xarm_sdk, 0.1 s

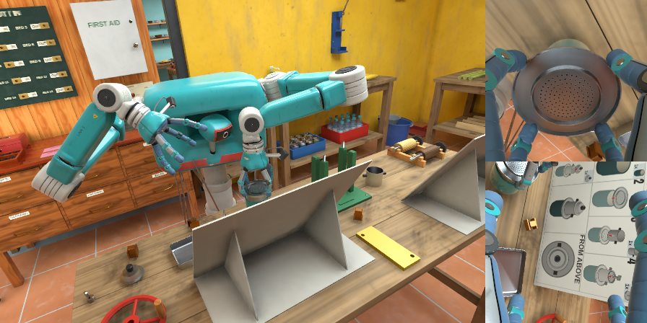R 387 -78 1097, 25 69 -68, 97 -22 14, 126, tips 0 -73 123, 72 0 123, 0 72 123, -72 0 123. L 325 107 911, 0 0 -100, 90 43 0, 89, tips 0 52 124, 51 0 123, 0 -50 123, -50 0 124. Base. Camera 1050 -43 1358, -89 14 -43, 20 97 -11
right.set_servo_cartesian([387.1, -77.8, 1097.3, 168.4, -46.0, 85.6])
right.set_gripper_position(850)
right.move_thumb(0.0, -72.6, 123.2)
right.move_index(72.4, 0.0, 123.3)
right.move_middle(0.0, 72.4, 123.3)
right.move_ring(-72.4, 0.0, 123.3)
left.set_servo_cartesian([324.5, 107.2, 911.2, -179.9, 0.1, 115.3])
left.set_gripper_position(597)
left.move_thumb(0.0, 52.5, 124.0)
left.move_index(51.4, 0.0, 123.3)
left.move_middle(0.0, -49.5, 123.4)
left.move_ring(-49.8, 0.0, 123.6)
base.move(0.0, 0.0, 0.0)

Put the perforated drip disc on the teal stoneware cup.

right.set_servo_cartesian([387.1, -77.8, 1097.3, 168.3, -46.0, 85.7])
left.set_servo_cartesian([322.5, 106.8, 908.5, -179.9, 0.2, 115.3])
left.set_gripper_position(498)
left.move_thumb(0.0, 48.5, 124.1)
left.move_index(37.4, 2.0, 123.3)
left.move_middle(0.0, -38.1, 123.0)
left.move_ring(-36.9, 2.0, 122.5)
